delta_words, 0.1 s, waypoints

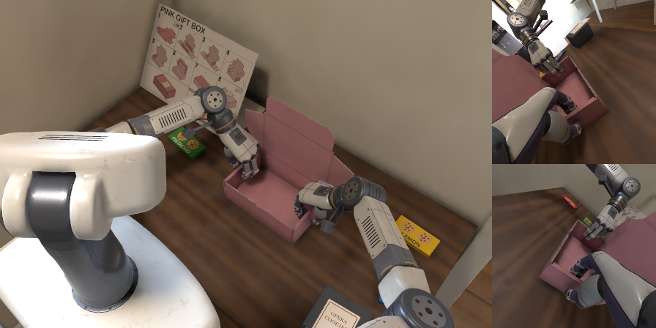R 146 1053 648, -4 100 4, -75 -6 65, 17, tips 15 30 125, 24 62 125, 6 63 125, -10 40 65, -22 40 57. L -25 1056 795, 4 100 -4, -75 5 65, 11, tips 15 -35 123, 23 -60 124, 6 -61 124, -10 -42 59, -22 -40 54. Base. Camera 1866, -1 79 61, 100 1 0

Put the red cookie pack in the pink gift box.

R up 9 tipaway 0 open 7t500496500i500504500m500503500r500500501l500500501 L up 9 tipaway 0 open 12t500508501i501494501m500495501r500503504l501501504 B500500500
